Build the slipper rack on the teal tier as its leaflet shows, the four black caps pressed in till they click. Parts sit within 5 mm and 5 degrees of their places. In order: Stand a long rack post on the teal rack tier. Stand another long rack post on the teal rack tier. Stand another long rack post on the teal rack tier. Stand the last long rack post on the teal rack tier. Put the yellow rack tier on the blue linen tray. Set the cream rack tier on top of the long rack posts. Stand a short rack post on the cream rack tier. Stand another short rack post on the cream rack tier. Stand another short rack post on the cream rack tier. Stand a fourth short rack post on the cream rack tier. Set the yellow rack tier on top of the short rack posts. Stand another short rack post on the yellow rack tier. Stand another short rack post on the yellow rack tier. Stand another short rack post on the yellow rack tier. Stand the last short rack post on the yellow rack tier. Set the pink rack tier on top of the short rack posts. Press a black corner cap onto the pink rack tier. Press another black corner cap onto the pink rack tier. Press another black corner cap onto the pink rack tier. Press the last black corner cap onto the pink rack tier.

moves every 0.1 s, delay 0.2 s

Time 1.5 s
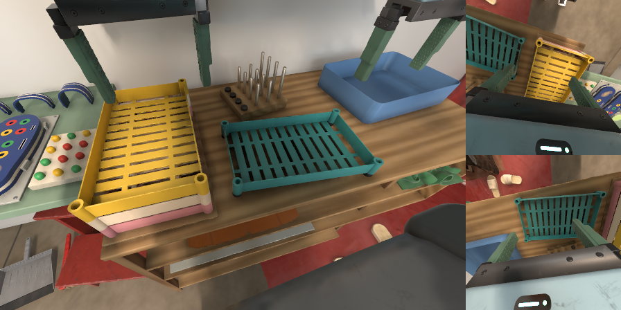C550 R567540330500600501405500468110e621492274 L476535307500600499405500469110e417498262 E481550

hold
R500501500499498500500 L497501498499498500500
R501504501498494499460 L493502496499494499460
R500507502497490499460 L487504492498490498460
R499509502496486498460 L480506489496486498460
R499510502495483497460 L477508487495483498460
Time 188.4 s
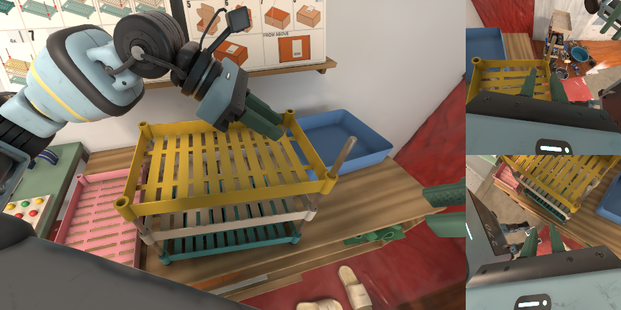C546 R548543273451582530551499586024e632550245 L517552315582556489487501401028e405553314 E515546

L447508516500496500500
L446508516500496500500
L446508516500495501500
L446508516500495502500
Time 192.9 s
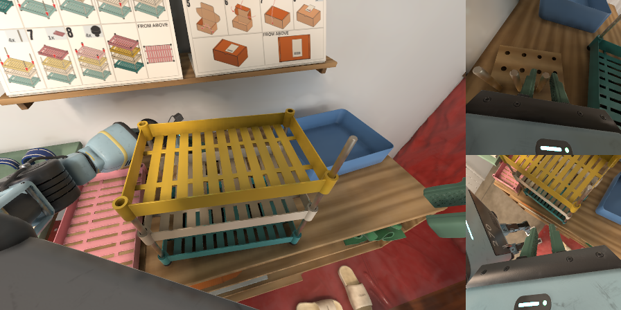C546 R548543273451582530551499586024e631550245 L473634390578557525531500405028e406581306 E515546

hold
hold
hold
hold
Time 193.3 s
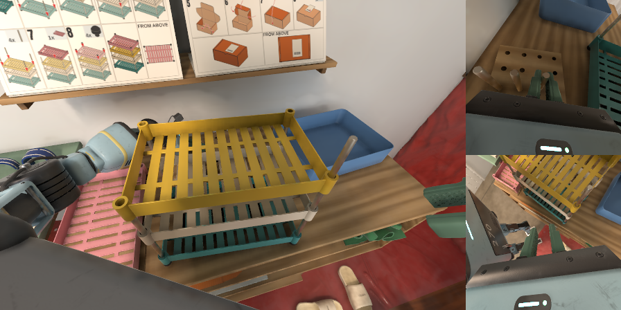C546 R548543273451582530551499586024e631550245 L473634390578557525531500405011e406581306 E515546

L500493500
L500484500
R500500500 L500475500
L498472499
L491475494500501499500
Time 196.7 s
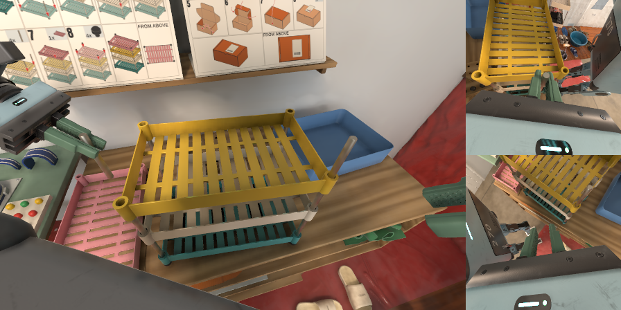C546 R548543273451582530551499586024e631550245 L442560311579560488485500401011e356534254 E515546

hold
L503494492500501500500
L506487484501502500500
L509483478501504500500
L512482476500505499500
L515482476499504498500
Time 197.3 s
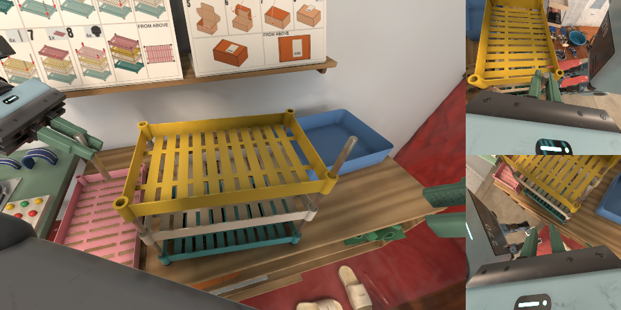C546 R548543273451582530551499586024e631550245 L444557306579560487484501401011e356533252 E515546

L517485478499503497500
L519488480
L519492483500501499500
L516499488
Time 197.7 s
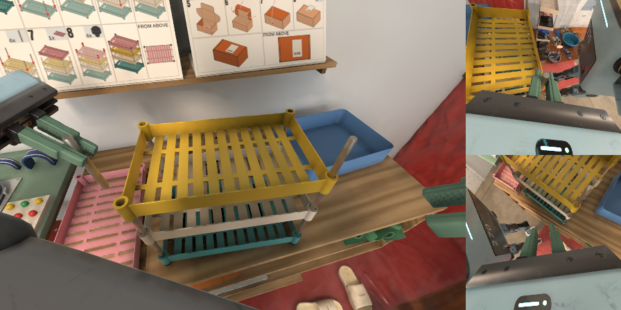C546 R548543273451582530551499586024e631550245 L451550296580558482478500402011e356532250 E515546

L511505492
L506507496
L502506499
hold
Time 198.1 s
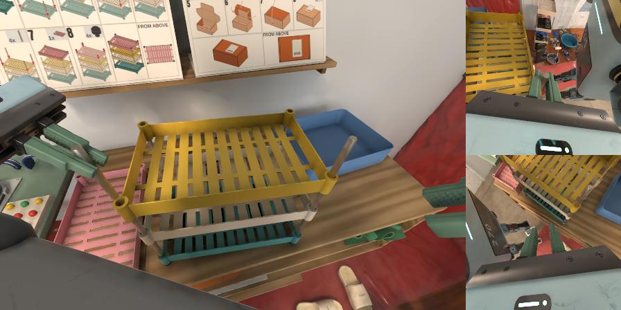C546 R548543273451582530551499586024e631550245 L457550291580557482478500403011e356533252 E515546

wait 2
L500501500
L500502499499501500500
L500504499
L500506500
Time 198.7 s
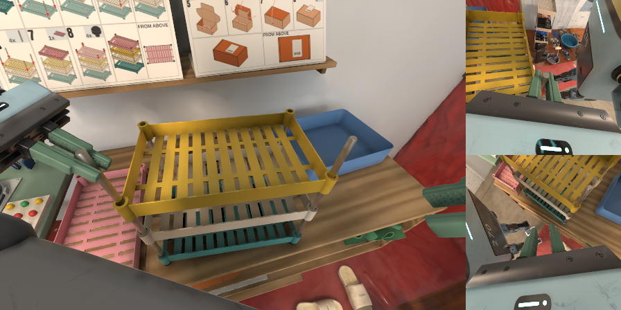C546 R548543273451582530551499586024e631550245 L457551291580557482478500403011e356533252 E515546

L500508500
L500509500
L500509500
L500508500
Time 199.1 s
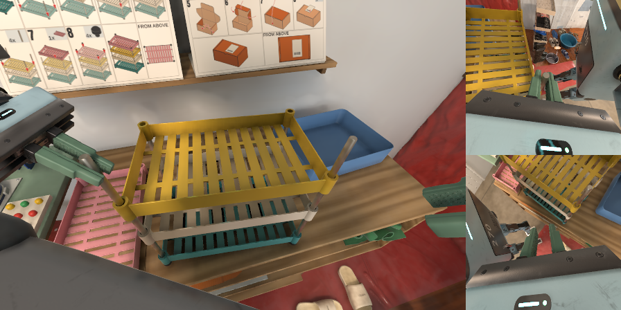C546 R548543273451582530551499586024e631550245 L457553291580557481477500403011e356533252 E515546

L500506500
L500504500
L500502500
L500501500
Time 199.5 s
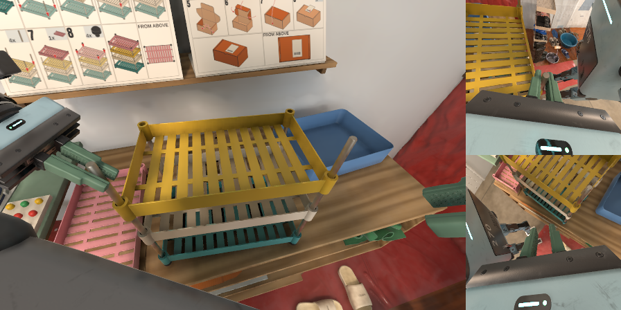C546 R548543273451582530551499586024e631550245 L457557291580557481477500403011e356532251 E515546

hold
hold
L500500500500500500517
hold
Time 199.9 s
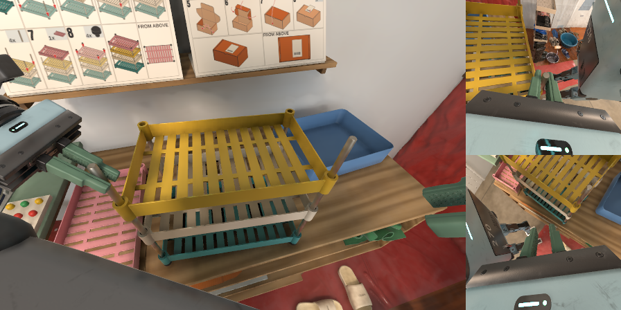C546 R548543273451582530551499586024e631550245 L457558291580557481477500403011e356532251 E515546

hold
hold
L499499500
L492494502
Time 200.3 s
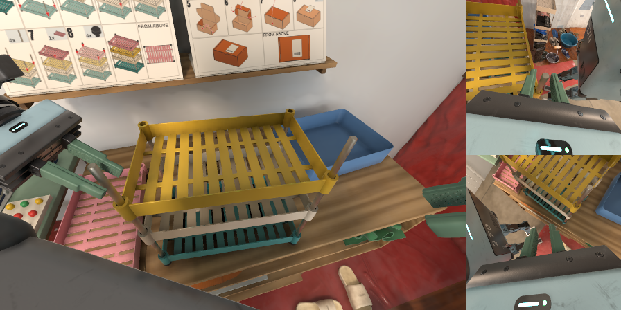C546 R548543273451582530551499586024e631550245 L457558291580557481477500403028e356532251 E515546

L484488504
L480486505
L480488506501499500500
L482497514501497500500
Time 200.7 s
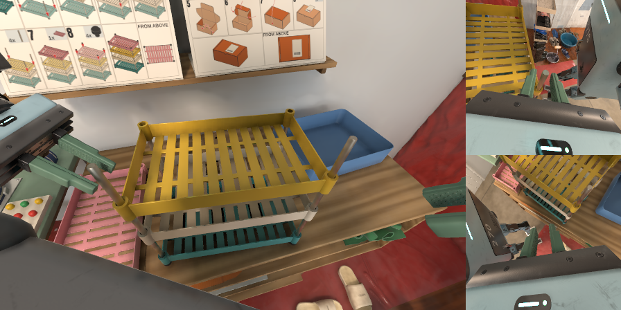C546 R548543273451582530551499586024e631550245 L454555292580557481477500403028e355531249 E515546

L485509523500495500500
L488521533499492499500
L489529541500489499500
L489533544500488500500
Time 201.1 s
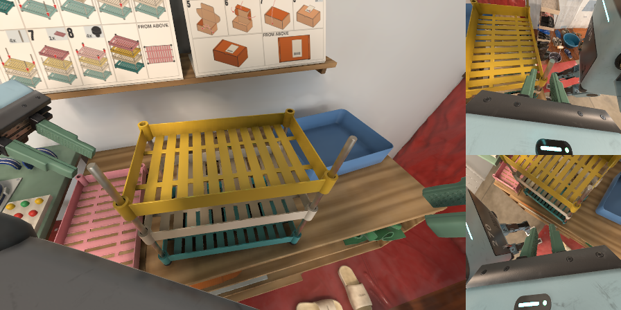C546 R548543273451582530551499586024e631550245 L446554298581557485481500402028e355529246 E515546

L490534544500487500500
L491533543500487499500
L491532542500488499500
L492532542501488499500
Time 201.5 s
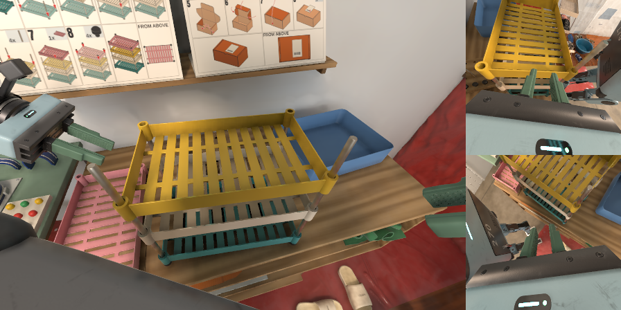C546 R548543273451582530551499586024e631550245 L442567316583556498498500400028e356533252 E515546

L493532542501488499500
L494532541500488499500
L496533541500488499500
L499532540501489500500
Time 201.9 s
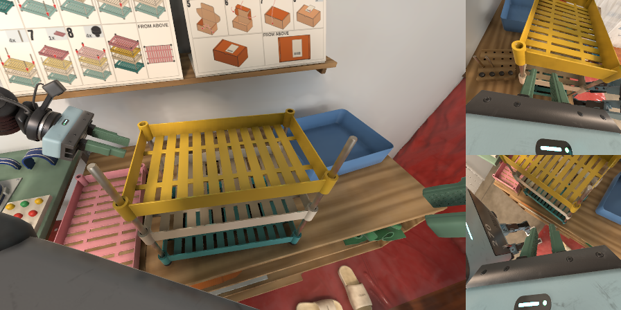C546 R548543273451582530551499586024e631550245 L438581334583554513515500401028e357539260 E515546

L501531539500489500500
L503529536500490500500
L505528534500491501500
L507528534500491501500
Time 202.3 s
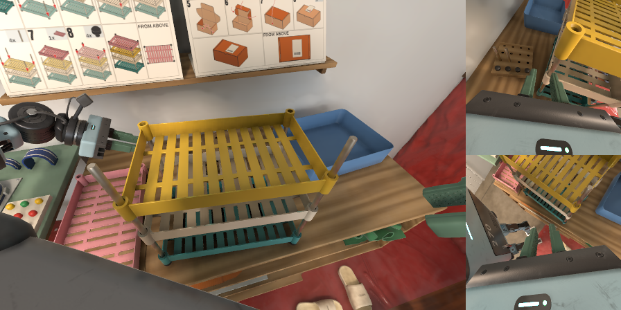C546 R548543273451582530551499586024e631550245 L437595352580554526531500405028e360550270 E515546

L509528535500492501500e517521524
L511526536500493501500
L514523537500493501500
L517524537500494501500
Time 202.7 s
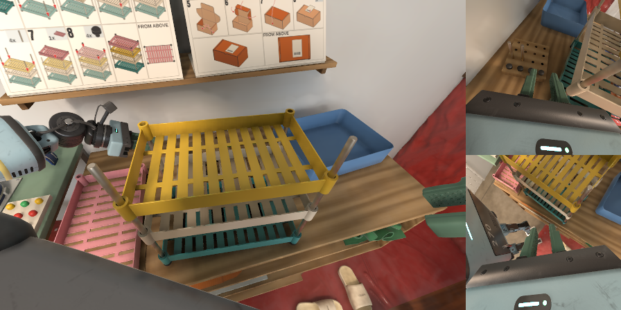C546 R548543273451582530551499586024e631550245 L440608367576555536543499410028e366561279 E515546

L520523538500495501500
L523522538499496501500
L525521535499497502500
L522517526
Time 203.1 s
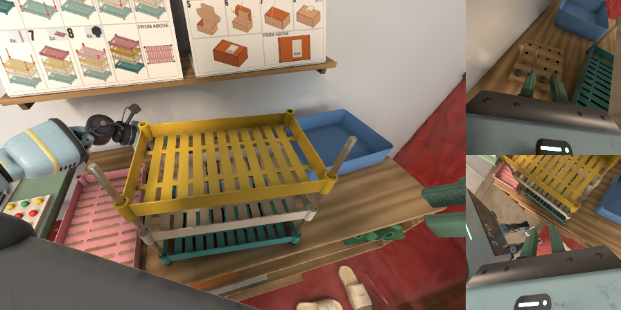C546 R548543273451582530551499586024e632550245 L447618383572556542550500414028e378570291 E515546

L516512516
L508507507
hold
hold
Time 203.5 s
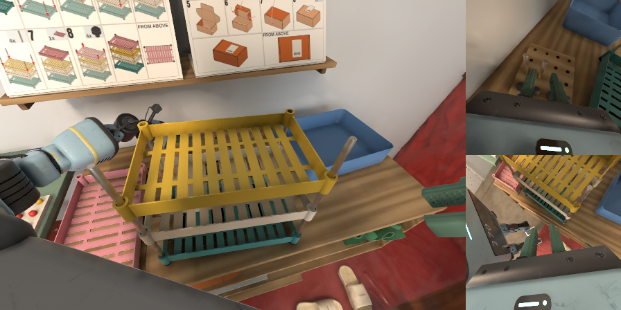C546 R548543273451582530551499586024e631550245 L457625394570557543552500415028e392576301 E515546

hold
L506505503
L513510507
L519513510
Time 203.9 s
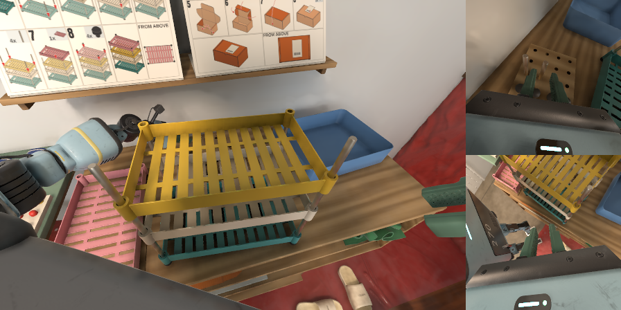C546 R548543273451582530551499586024e631550245 L457626395570557543552500415028e393577301 E515546

L519514511
L517514510
L513511508
L508506504
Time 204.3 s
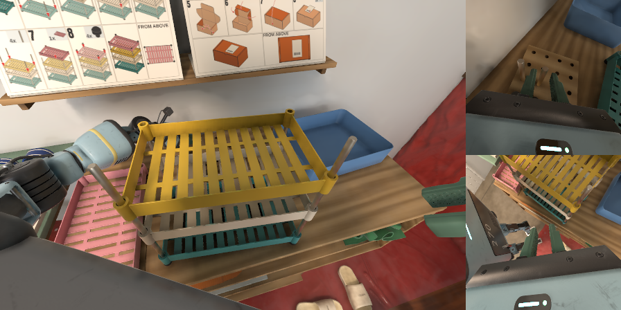C546 R548543273451582530551499586024e631550245 L464631399570557543552500415028e402580305 E515546

hold
hold
L499500500500500500472
hold
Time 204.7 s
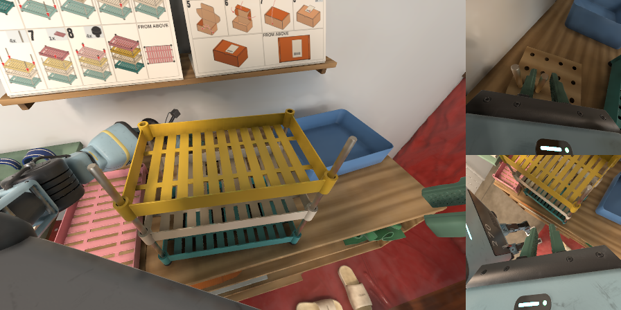C546 R548543273451582530551499586024e631550245 L468634401570557543552500415028e407582307 E515546

hold
hold
hold
hold
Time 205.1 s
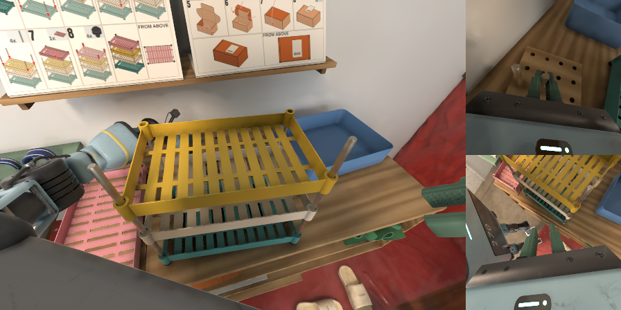C546 R548543273451582530551499586024e631550245 L468634401570557543552500415011e407582307 E515546

L500493500
L500485500
L500475500
L499471499
L494473495
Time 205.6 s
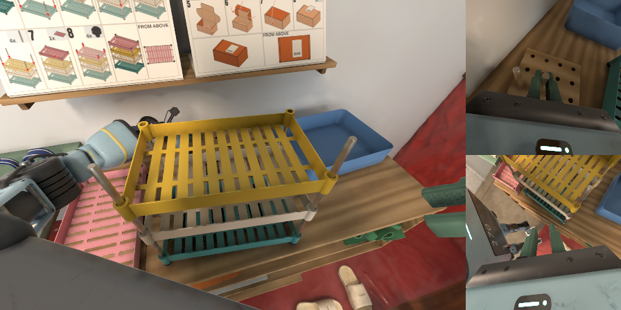C546 R548543273451582530551499586024e631550245 L468631401570557543552500415011e406580307 E515546

L488480489500501500500
L478484480501501499500
L470487471501501498500
L466489466
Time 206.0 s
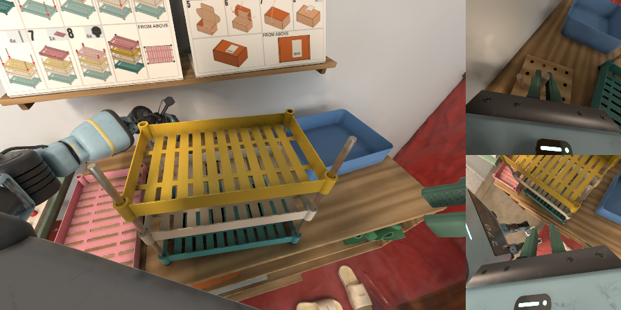C546 R548543273451582530551499586024e631550245 L465620399570557543552500415011e398574305 E515546

L468490466501501498500e461486471
L471490467
L475488468500500499500
L480482470500499499500
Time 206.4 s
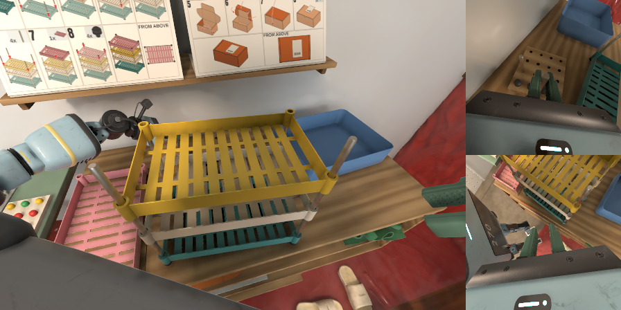C546 R548543273451582530551499586024e632550245 L452615385571555544552501414011e380569293 E515546

L484477471500499499500
L490471473501499499500
L495465477
L499459481
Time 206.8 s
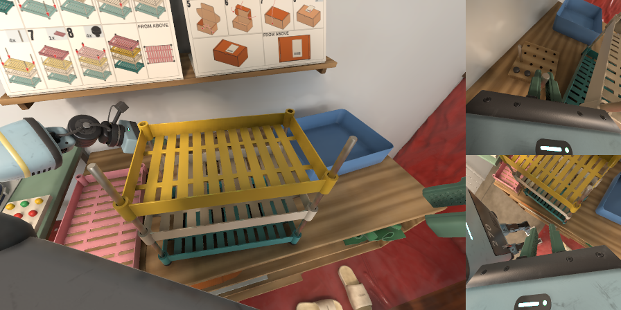C546 R548543273451582530551499586024e631550245 L442608372571554545553500415011e368561281 E515546

L502455485
L504455490499501500500
L505457495499502501500
L507459498499503501500
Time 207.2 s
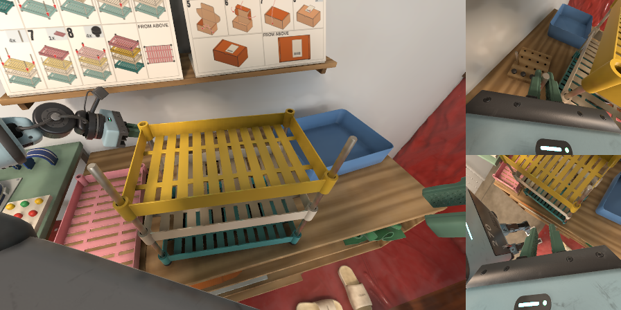C546 R548543273451582530551499586024e631550245 L441591363571553546554501416011e362551273 E515546

L511461499499504501500
L517463501499504501500
L523464502499504501500
L529468503500504501500
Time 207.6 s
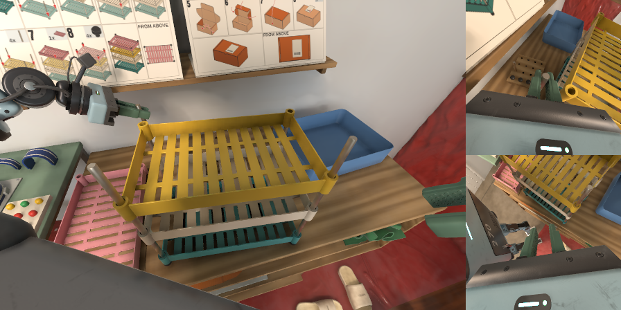C546 R548543273451582530551499586024e631550245 L444573361572555542550500413011e362549274 E515546

L533473503500504501500e518501528
L539477503500504500500e521499530
L543480502500503500500
L545486501500502500500
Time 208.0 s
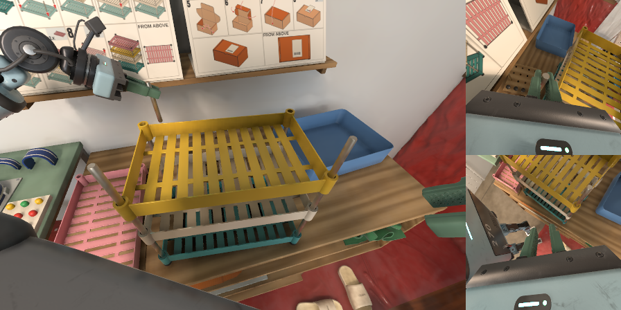C546 R548543273451582530551499586024e631550245 L456559362574557537545500411011e369551285 E515546

L544488501500502500500
L543491501500502500500
L542492501500502500500
L542493500
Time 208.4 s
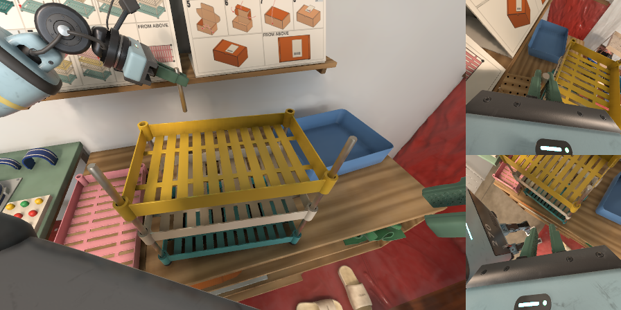C546 R548543273451582530551499586024e631550245 L475552363575557534541500409011e380551298 E515546

L542495500500501500500
L542495500
L540496500500501500500
L533497500
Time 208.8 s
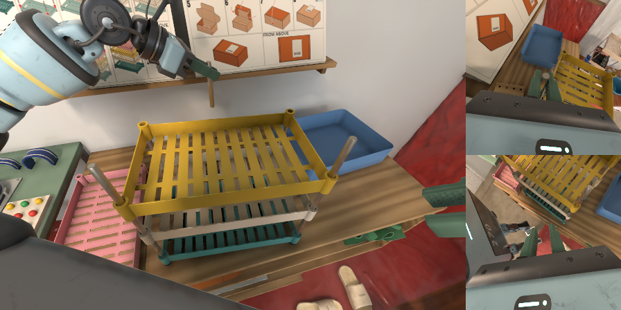C546 R548543273451582530551499586024e631550245 L493549363575557532539500408011e393550308 E515546

L523499500
L512499500
hold
L500500500500501500500
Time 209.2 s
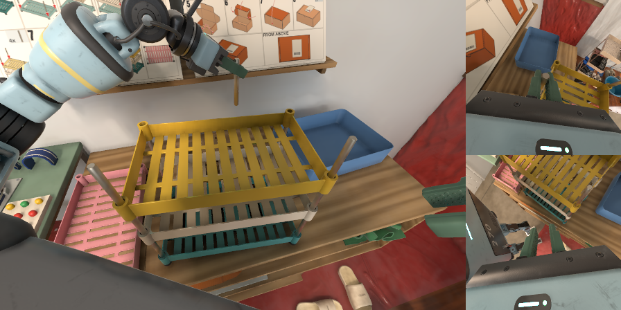C546 R548543273451582530551499586024e631550245 L508548363576558531538500408011e404549314 E515546

hold
hold
hold
hold
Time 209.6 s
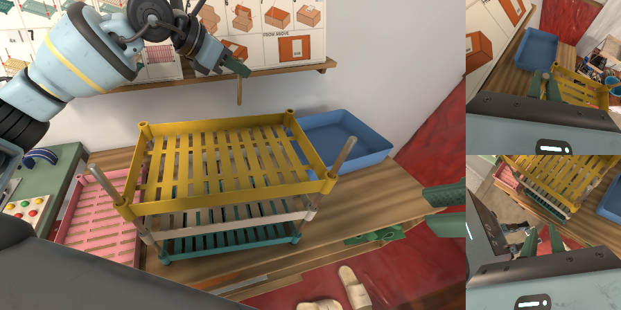C546 R548543273451582530551499586024e631550245 L509548363576557531537500407011e405549315 E515546

hold
L509500500e506495503
L519500500
L528499499
L533499498500501500500
L533500499
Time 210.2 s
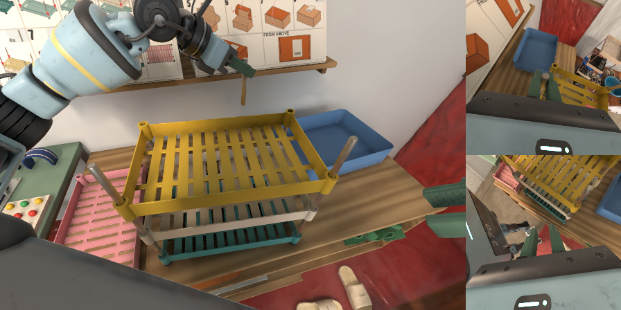C546 R548543273451582530551499586024e632550245 L512548363576558531537500407011e407547316 E515546

L531501499500501499500
L530502499
L529502499
L527502499
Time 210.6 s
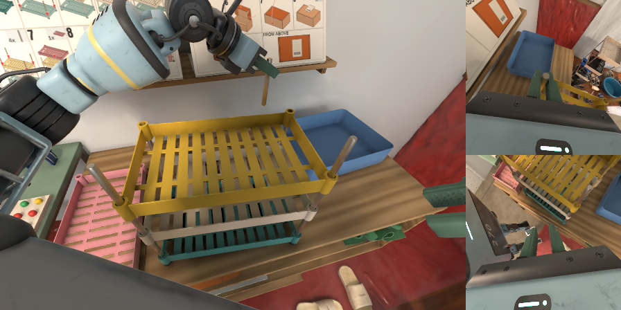C546 R548543273451582530551499586024e631550245 L525548363576558530536500407011e419546319 E515546

L525503499
L521504500
L516506501
L509506500
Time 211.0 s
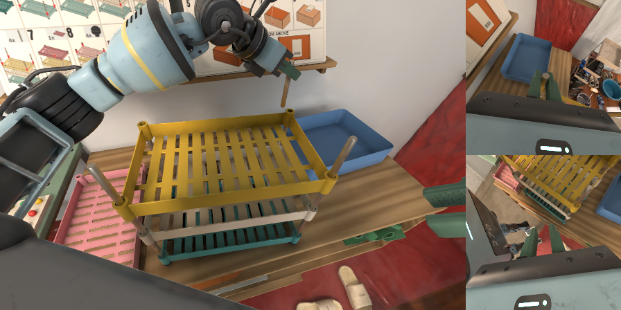C546 R548543273451582530551499586024e631550245 L538549362577557529536500407011e429546321 E515546

L503506500
hold
hold
hold
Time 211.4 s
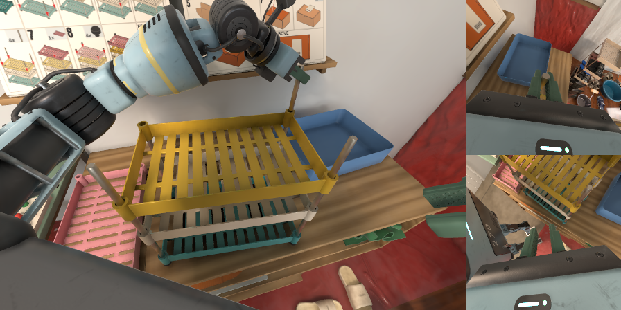C546 R548543273451582530551499586024e631550245 L543552362577557529536500407011e433547321 E515546

L500503500
L500506500501501500500
L500509500
L500509500
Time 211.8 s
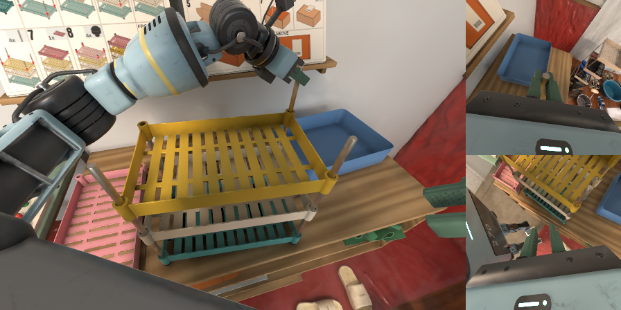C546 R548543273451582530551499586024e631550245 L543552362577557529536500407011e433547321 E515546

L500509500
L500508500
L500506500
L500504500
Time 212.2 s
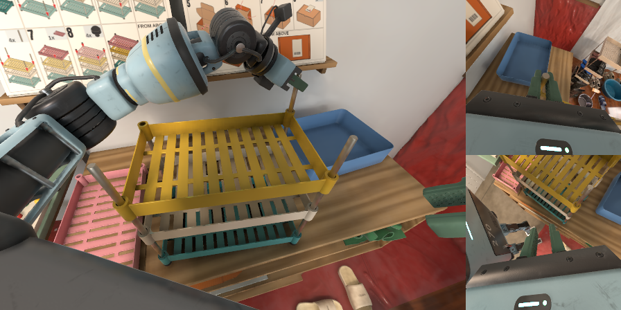C546 R548543273451582530551499586024e631550245 L543556362577557529535501406011e432549321 E515546

hold
hold
hold
hold
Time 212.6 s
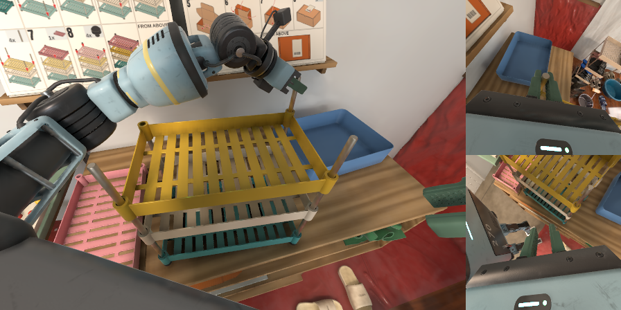C546 R548543273451582530551499586024e631550245 L543558362577557529535501406011e432550321 E515546

hold
hold
hold
L500501500499500500517
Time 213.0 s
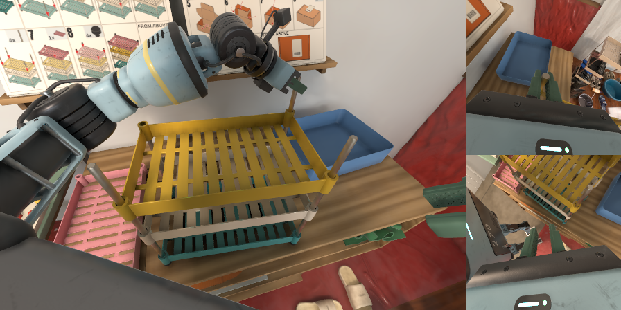C546 R548543273451582530551499586024e631550245 L543558362577557529535501406011e432550321 E515546

hold
L501501500500500500500
hold
L500499500
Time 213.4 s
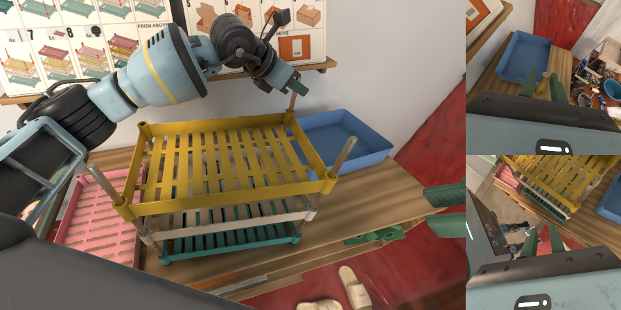C546 R548543273451582530551499586024e631550245 L543558362577557529535500406028e432551321 E515546

L493495498
L485489495
L479485493
L476485493
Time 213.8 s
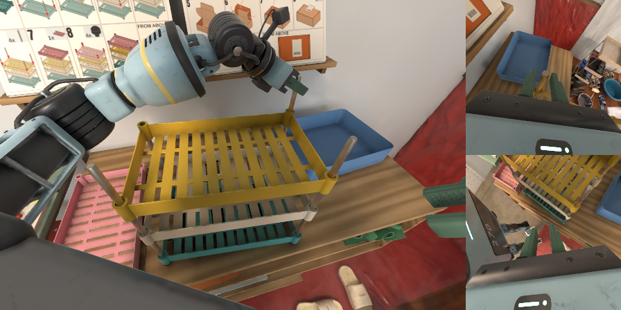C546 R548543273451582530551499586024e631550245 L541557361577557529535500406028e431550321 E515546

L469488494499498499500
L460494496500497499500e463498492
L451500498501496499500e454502487
L446505500501496498500e451506482
